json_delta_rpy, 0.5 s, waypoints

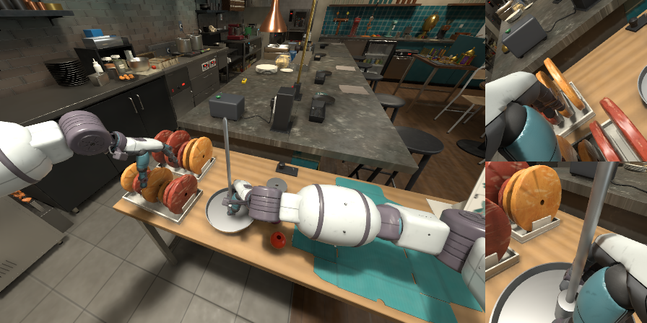R 608 93 55, 1 39 -92, 99 10 5, 40, tips 22 28 153, 30 88 155, 6 88 155. L 641 360 182, 1 0 -100, -94 35 -1, 119, tips 21 14 152, 30 -130 153, 6 -130 155. Base. Head 6 41. Camera 221 8 624, 75 8 -66, 10 -99 0

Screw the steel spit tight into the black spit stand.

{"right": {"position": {"x": -1.0, "y": -0.5, "z": 1.3}, "rotation": {"roll": 1.2, "pitch": 0.2, "yaw": 37.6}, "thumb": {"thumb_x": 0.0, "thumb_y": -0.3, "thumb_z": 0.0}, "index": {"index_x": 0.0, "index_y": -0.6, "index_z": 0.0}, "middle": {"middle_x": 0.0, "middle_y": -0.1, "middle_z": -0.1}}, "left": {"position": {"x": 0.2, "y": 0.5, "z": 0.3}, "thumb": {"thumb_x": 0.1, "thumb_y": 0.1, "thumb_z": 0.2}, "index": {"index_x": -0.1, "index_y": 0.0, "index_z": 0.3}, "middle": {"middle_x": 0.1, "middle_y": -0.2, "middle_z": 0.0}}, "base": {"forward": -0.1, "left": 0.2, "turn_left": 0.0}, "head": {"pan": 0.1, "tilt": 0.0}}
